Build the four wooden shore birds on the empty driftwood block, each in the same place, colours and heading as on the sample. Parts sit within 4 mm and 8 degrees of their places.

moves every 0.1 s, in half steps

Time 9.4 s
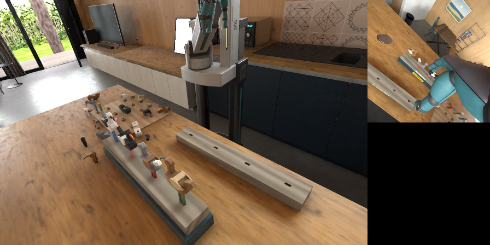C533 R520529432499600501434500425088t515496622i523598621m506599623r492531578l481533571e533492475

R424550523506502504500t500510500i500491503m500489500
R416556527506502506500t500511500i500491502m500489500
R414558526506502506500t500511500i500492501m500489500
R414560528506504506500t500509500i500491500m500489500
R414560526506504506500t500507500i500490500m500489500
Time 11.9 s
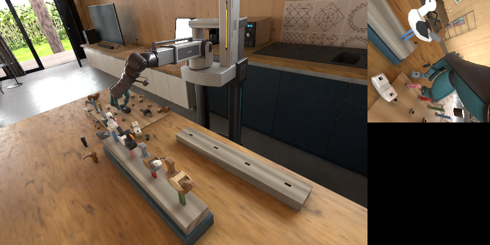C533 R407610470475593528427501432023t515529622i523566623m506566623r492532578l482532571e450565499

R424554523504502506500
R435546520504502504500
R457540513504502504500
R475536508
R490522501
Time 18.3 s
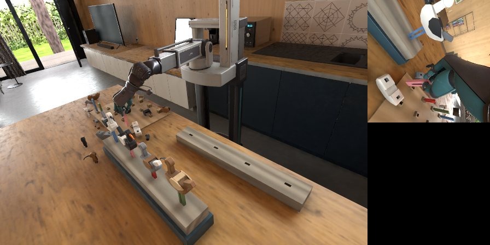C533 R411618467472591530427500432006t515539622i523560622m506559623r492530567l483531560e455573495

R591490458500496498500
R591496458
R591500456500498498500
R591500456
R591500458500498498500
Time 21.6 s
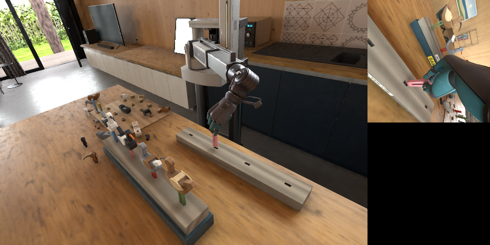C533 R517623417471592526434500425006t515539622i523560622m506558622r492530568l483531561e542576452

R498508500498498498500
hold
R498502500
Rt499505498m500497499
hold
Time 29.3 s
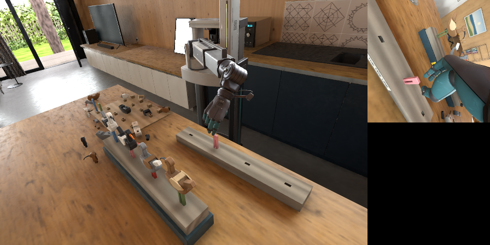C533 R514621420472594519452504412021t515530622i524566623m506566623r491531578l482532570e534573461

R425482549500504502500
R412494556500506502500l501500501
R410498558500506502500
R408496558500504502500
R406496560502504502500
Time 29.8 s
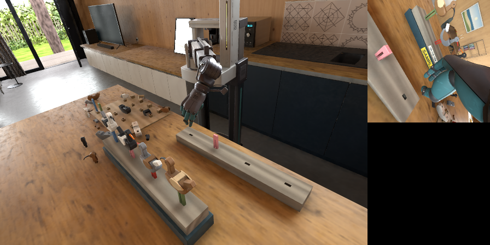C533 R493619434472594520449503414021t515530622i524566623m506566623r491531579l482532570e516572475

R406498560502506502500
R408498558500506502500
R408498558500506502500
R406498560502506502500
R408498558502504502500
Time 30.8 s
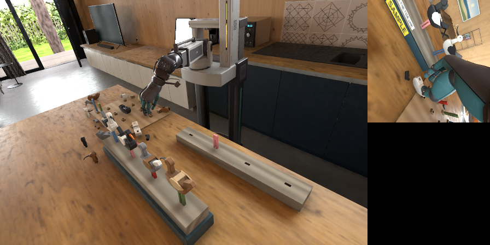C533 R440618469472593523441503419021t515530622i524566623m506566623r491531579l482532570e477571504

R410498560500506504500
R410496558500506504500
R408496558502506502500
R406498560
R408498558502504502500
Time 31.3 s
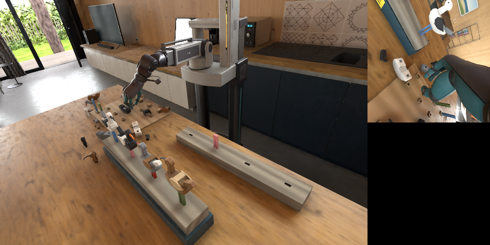C533 R415617485472593525437502422021t515530622i524566623m506566623r491531579l482532570e459571517

R408498560500506504500
R410498558500506502500
R410498558502504502500
R408498560502504502500
R410498558500506502500
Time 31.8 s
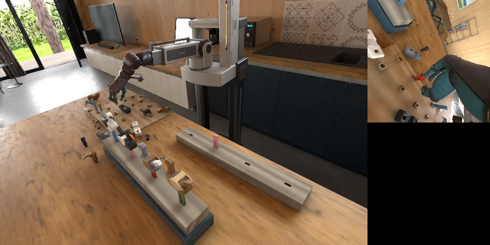C533 R393617500472592526434501425021t515530622i524566623m506566623r491531579l482532570e439571528

R408498558502506504500
R408498558502506504500
R408496558
R410496558500504502500
R410498558502506502500
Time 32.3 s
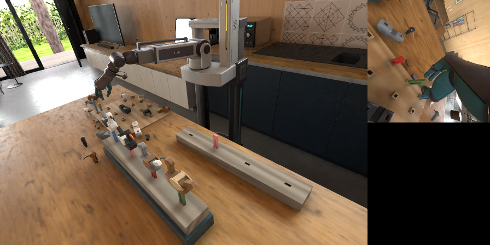C533 R366616518472592528430500428021t515530622i524566623m506566623r491531579l482532570e419570540

R410500558502506502500
R410502558502504502500
R412504556502504502500
R418504553500506502500
R427504547500504502500
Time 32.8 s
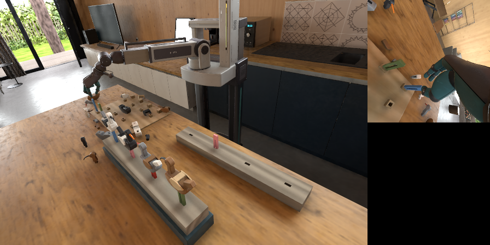C533 R342616534473592530427500432021t515530622i524566623m506566623r491531579l482532570e398571550

R446510534502502502500
R469520518502502502500
R483520509
R494510502
hold
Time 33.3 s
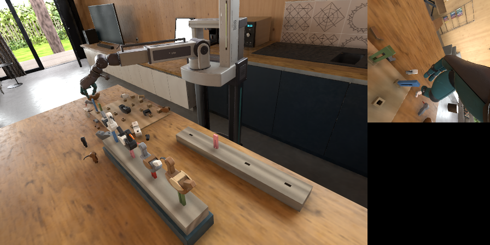C533 R335620538472591531426500433021t515530622i524566623m506566623r491531579l482532570e390574554

hold
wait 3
R502502498
hold
hold
hold
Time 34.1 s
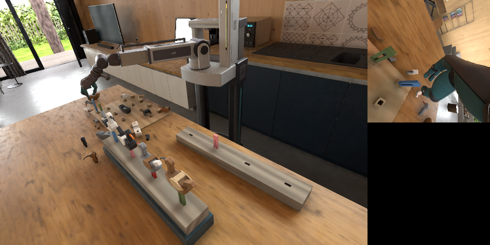C533 R336620538472591531426500433021t515530622i524566623m506566623r491531579l482532570e391574554

R498518500498502500500
R498534500
R498534500500502500500
R498524500
R500520500
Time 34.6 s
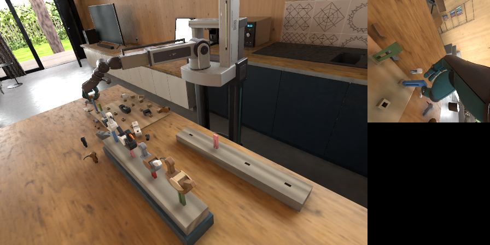C533 R336627538473591531425500434021t515530622i524566623m506566623r491531579l482532570e391580554

R500518500
R498512498
R498504498
hold
hold
Rt500503500i500495499m500497500
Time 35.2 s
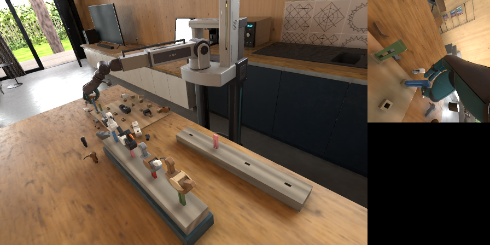C533 R336629538472591531425500434021t515530622i524566623m506566623r491531579l482532570e391582554

Rt500505500i500494499m500495500
Rm500495500
Rt500504500m500495500
Rt500504500i500499500m500495500
Ri500499500m500495500
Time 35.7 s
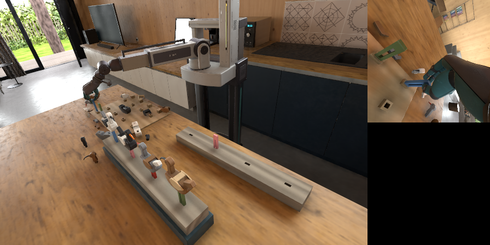C533 R336629538472591531425500434008t515536622i524560622m506558623r491531579l482532570e391582554

Rt500504500m500495500
Rt500499500i500497500m500500499
Ri500496499m500501499
Ri500495499
Ri500496499
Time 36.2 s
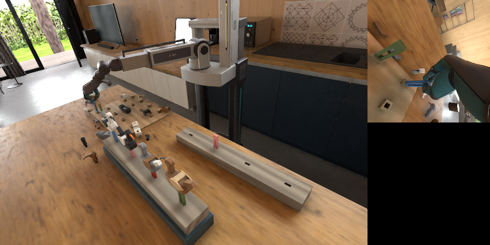C533 R336629538472591531425500434008t514534622i524556621m506558623r491531579l482532570e391582554

Rt501505499i499500500m500499500
Rt501510497i499499500m500497499r500500497l500500499
Rt502514495i499496499m500495498r500499496l501499496
Ri499494498m500494497r500499496l502499496
Rr500499496l502499496
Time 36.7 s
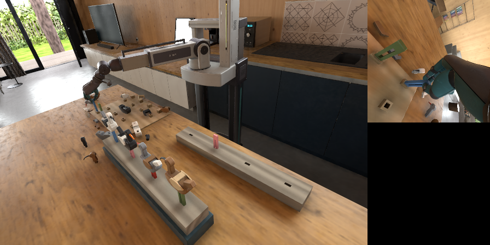C533 R336629538472591531425500434005t515537622i524556622m507557622r492530575l483531566e391582554

Rr500499496l502500496
Rm499494498r500499496l501499496
Rr500499496l501499496
Rt501511496r500499496l500499496
R500496500t501509497i499495499m499495498r500499496
R500486500t501508497m500496498r500499496l500500498
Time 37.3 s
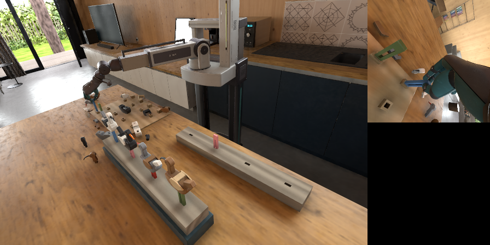C533 R336629538472591531425500434005t515537622i524557622m506557623r492529569l484530559e391582554

R500480500t501507498r500499496l500501499
R498478498i499496499r500500497
R498472498m499497499
R500462500i500498499l501500501
R500466500t501507497r500501499l501500502
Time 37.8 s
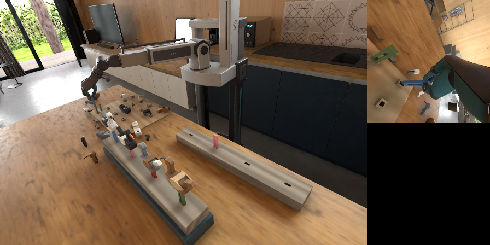C533 R336621538472591531425500434006t515536622i524556621m506557623r492528566l483531558e391575554

Rt501507498
R498498498m500497499l500500502
Rl500500502
Rr500501499
R508490495t500506498
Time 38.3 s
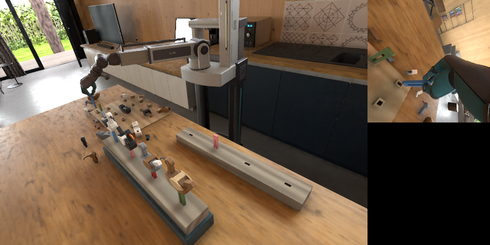C533 R336619538472591531425500434006t515536622i524556622m506557623r492529567l483531559e391573554

R523472485l501500502
R538454476
R550440467
R563432460
R569434458
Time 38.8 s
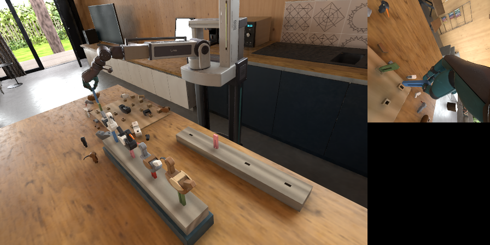C533 R347606531472591531425499434006t514536622i524556622m506557623r492530567l483531560e402562548

R575454453
R582480447
R588498444500498498500
R588508444
R588510446
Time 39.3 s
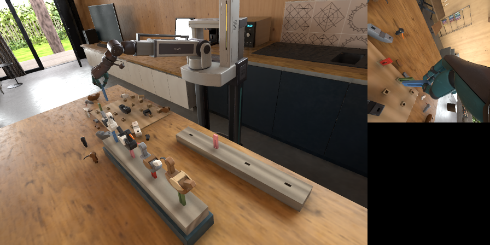C533 R371600517472591531426500433006t514536622i524556622m506557623r492530567l483531560e422558538

R588512444
R590512444
R588510446
R588510446
R588512444
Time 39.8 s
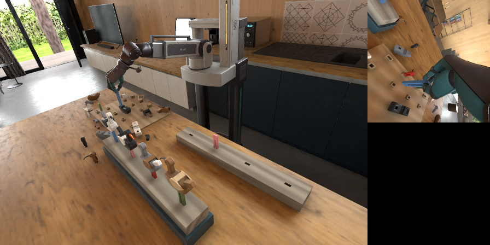C533 R396603502472591531426500433006t514536622i524556622m506557623r492530567l483531560e444561526

R588512444
R588510444500498498500
R586510444
R586510446
R586510446
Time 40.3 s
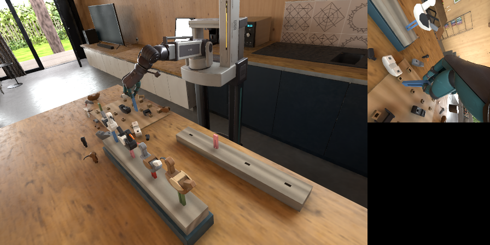C533 R421606486472591531426500433006t514536622i524556622m506557623r492530567l483531560e464563514

R588510446
R588510444
R588510444
R588510446
R588510446500498498500
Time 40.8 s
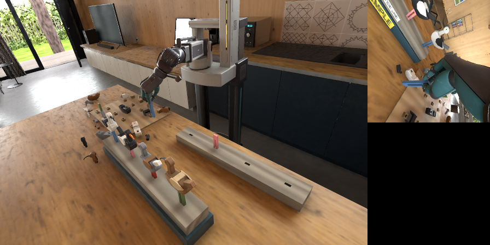C533 R446608471472591531426500433006t514536622i524556622m506557623r492530567l483531560e484565501

R586510444
R586510446
R588510446
R586510446
R586510446
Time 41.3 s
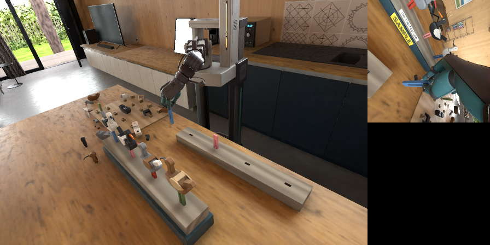C533 R471611456471591531427500432006t514536622i524556622m506557623r492530567l483531560e504567487

R584510447
R575510453
R563512460
R542518473
R517528487
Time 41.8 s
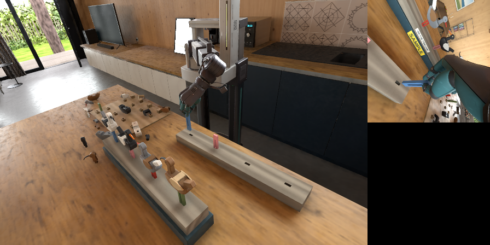C533 R490615444471591531427500432006t514536622i524556622m506557623r492530567l483531560e520570475

R502528496
hold
hold
hold
hold
hold
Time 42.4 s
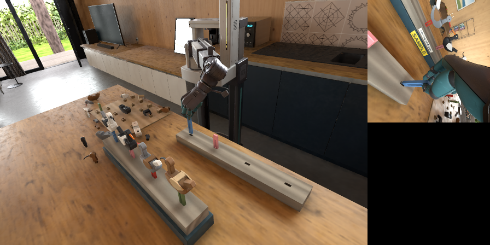C533 R491618444472591531427500432006t514536622i524556622m506557623r492530567l483531560e521573475

R494498502
Rt502506498m500496498r499500499
hold
hold
R498504500
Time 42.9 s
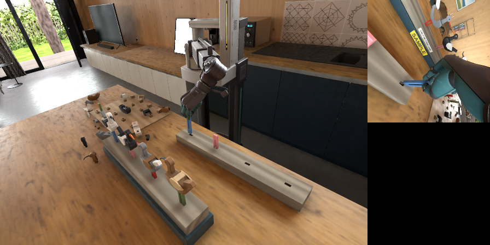C533 R491618444472591531427500432006t515536622i524556622m506556622r492530568l483531560e520572475

R498508500500502502500
R498510500
R498510500
R498510500
R498510500
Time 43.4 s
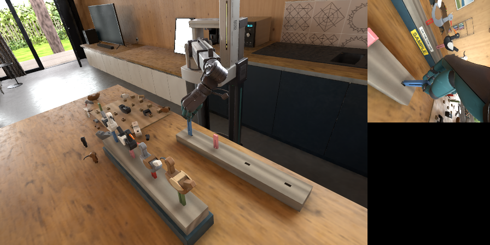C533 R491621444471591531426499433006t515536622i524556622m506556622r492530568l483531560e521575475

R498508500
R496508500
hold
hold
R498502502t499504499m500498499r499500500l500501502
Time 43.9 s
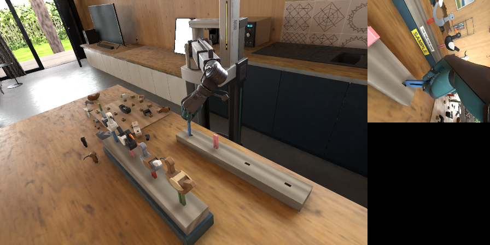C533 R491622444471591531426500433003t516537622i524555621m506556622r492530568l483531560e521576475

Rr500500501l500501503
R498500500
R496496500m500497499
R496494500
R496492500
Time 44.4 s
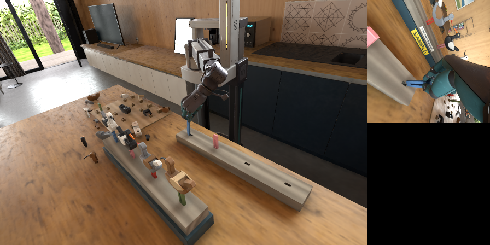C533 R491621444471591531426500433003t515538622i524554621m506556622r492530570l483531562e521576475

R498492500l501500502
hold
hold
hold
R498500500500504496500
R498500500503510492500
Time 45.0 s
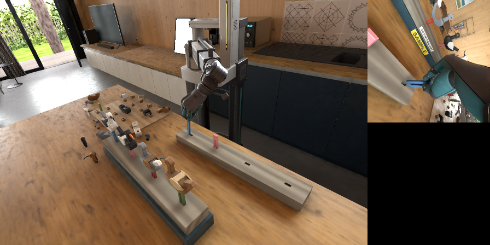C533 R491621444473591531425500434003t515538622i524554621m506556622r492530570l483531563e521575474

R498498498503514490500
R498498498503516490500
R498500498501512492500
R498500498500510494500
R498500500
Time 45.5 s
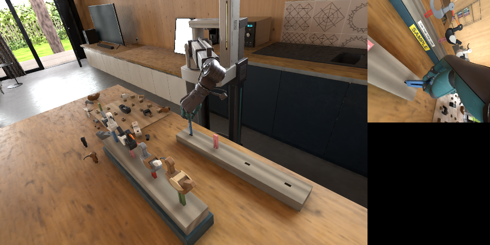C533 R492621444484592536418507443003t515538622i524554621m506556622r492530570l483531563e519573470

hold
hold
R496502500500500498500
R494504500498502496500
R494506500
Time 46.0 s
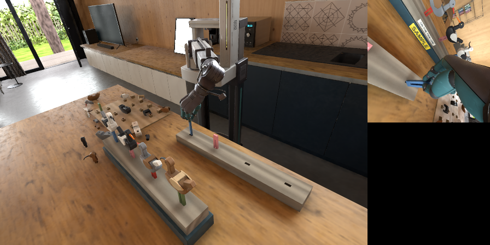C533 R491621444486592536417509444003t515538622i524554621m506556622r492530570l483531563e518573469

R496508500
R498508500
R498508502
hold
hold
